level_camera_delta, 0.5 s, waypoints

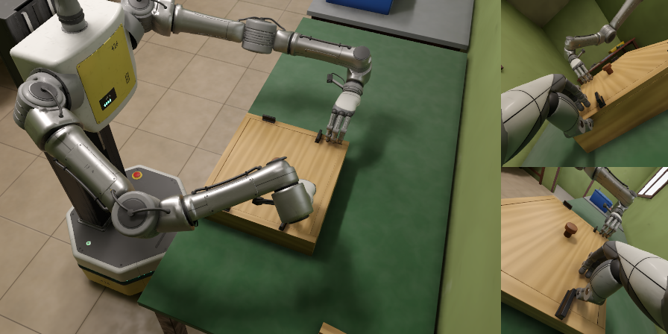R 132 971 649, 3 100 7, 37 -7 93, 30, tips 15 28 134, 25 73 135, 6 74 135, -11 75 131. L 272 981 931, -19 85 -49, 32 52 79, 26, tips 16 -32 133, 25 -73 136, 7 -74 135, -11 -74 132. Base. Camera 1064, 1 77 63, 100 -1 0

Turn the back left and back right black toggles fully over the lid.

R499500496500500500499t500501499i500500499m500501500r500501500 L500500500500500500504t500503501m500500500 B500500500
